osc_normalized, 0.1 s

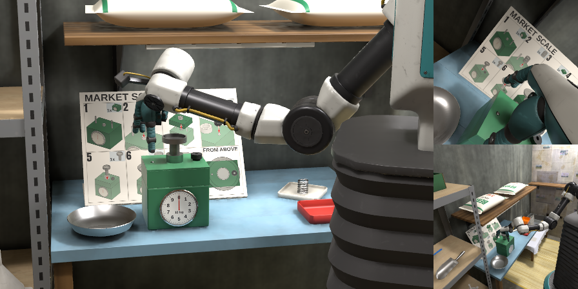R 616 -341 218, 14 -12 -98, 57 -80 18, 95, tips 15 -9 124, 23 101 126, 6 102 125, -10 40 66, -21 39 60. Base. Camera 62 1148 620, 24 -94 -26, -97 -25 1

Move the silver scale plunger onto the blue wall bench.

[-0.090, -0.099, 0.042, 0.057, 0.059, -0.057, -0.99, 0.000, 0.000, 0.000, 0.000, 0.000, 0.000, 0.000, 0.000, 0.000, 0.000, 0.000, 0.000, 0.000, 0.000, 0.000, 0.000, 0.000, 0.000]
